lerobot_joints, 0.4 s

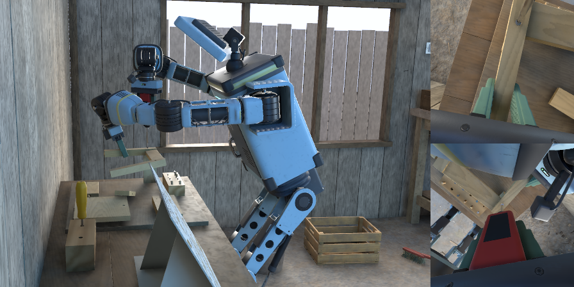R joints 133 14 -85 93 -72 100 -157, 447 -13 1099, -1 -2 -100, 85 -53 0, 42. L joints 109 0 -80 51 97 -105 -122, 535 -7 939, -36 -4 -93, -9 100 -1, 23. Torso joints 417. Base. Camera 626 1995 1405, -21 -95 -21, -98 21 2
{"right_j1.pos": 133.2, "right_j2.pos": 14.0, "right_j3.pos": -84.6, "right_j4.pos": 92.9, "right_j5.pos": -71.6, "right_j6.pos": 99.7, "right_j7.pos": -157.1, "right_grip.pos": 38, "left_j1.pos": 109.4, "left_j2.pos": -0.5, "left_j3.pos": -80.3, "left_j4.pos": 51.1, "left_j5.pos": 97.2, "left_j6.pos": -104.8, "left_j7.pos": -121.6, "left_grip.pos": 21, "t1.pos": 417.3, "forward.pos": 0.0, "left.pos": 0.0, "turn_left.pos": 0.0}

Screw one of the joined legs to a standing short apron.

{"right_j1.pos": 133.2, "right_j2.pos": 14.0, "right_j3.pos": -84.6, "right_j4.pos": 92.9, "right_j5.pos": -71.6, "right_j6.pos": 99.8, "right_j7.pos": -157.0, "right_grip.pos": 27, "left_j1.pos": 109.4, "left_j2.pos": -0.5, "left_j3.pos": -80.3, "left_j4.pos": 50.9, "left_j5.pos": 97.2, "left_j6.pos": -104.9, "left_j7.pos": -121.5, "left_grip.pos": 9, "t1.pos": 417.4, "forward.pos": 0.1, "left.pos": 0.3, "turn_left.pos": 0.0}
